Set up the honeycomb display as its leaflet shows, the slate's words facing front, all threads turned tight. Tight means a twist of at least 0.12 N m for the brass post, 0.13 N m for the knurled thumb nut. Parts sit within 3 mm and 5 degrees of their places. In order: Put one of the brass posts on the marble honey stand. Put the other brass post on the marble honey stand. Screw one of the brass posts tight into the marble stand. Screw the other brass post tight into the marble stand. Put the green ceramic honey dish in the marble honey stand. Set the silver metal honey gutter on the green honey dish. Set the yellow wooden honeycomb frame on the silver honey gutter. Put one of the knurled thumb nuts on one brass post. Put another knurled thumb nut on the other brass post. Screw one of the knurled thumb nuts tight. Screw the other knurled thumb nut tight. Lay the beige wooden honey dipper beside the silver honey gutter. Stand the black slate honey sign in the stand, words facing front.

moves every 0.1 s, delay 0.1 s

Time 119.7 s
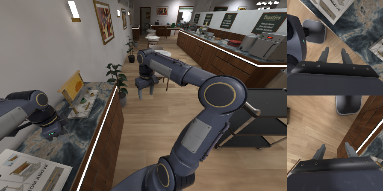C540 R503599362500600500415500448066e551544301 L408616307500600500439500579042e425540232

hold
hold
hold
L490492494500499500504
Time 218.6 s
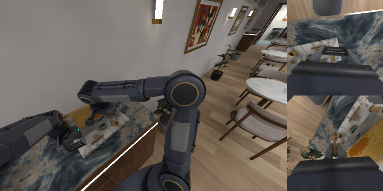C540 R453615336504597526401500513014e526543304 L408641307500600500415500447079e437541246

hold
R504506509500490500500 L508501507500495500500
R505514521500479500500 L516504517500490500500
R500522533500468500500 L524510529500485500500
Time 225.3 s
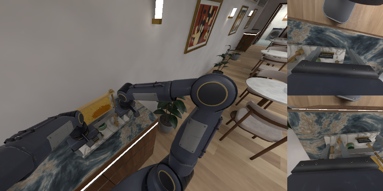C540 R469628348480597517434500425032e545544303 L429640306500600500434500425095e447540242

hold
hold
hold
hold
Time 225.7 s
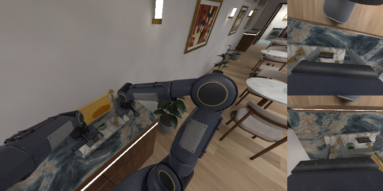C540 R469628348480597517434500425032e545544303 L429640306500600500434500425095e447540242

done
